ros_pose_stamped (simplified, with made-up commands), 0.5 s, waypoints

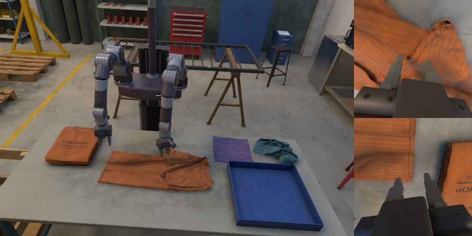R 465 -223 975, 0 0 -100, 17 -99 0, 43. L 433 132 887, 0 0 -100, -52 85 0, 41. Base. Camera 1516 205 1952, -81 -1 -58, -4 100 5
right_pose: {position: {x: 0.4651, y: -0.2233, z: 0.9754}, orientation: {x: 0.996, y: 0.086, z: 0.001, w: 0.001}}
right_gripper: {position: 0.0432}
left_pose: {position: {x: 0.4335, y: 0.1320, z: 0.8874}, orientation: {x: 0.272, y: -0.962, z: 0.001, w: 0.000}}
left_gripper: {position: 0.0413}
base: {forward: 0.0000, left: 0.0000, turn_left: 0.000}

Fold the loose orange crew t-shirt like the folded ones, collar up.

right_pose: {position: {x: 0.4653, y: -0.2227, z: 0.9753}, orientation: {x: 0.996, y: 0.086, z: 0.001, w: 0.002}}
left_pose: {position: {x: 0.4402, y: 0.1488, z: 0.8488}, orientation: {x: 0.273, y: -0.962, z: 0.001, w: 0.000}}
base: {forward: -0.0001, left: -0.0001, turn_left: 0.000}
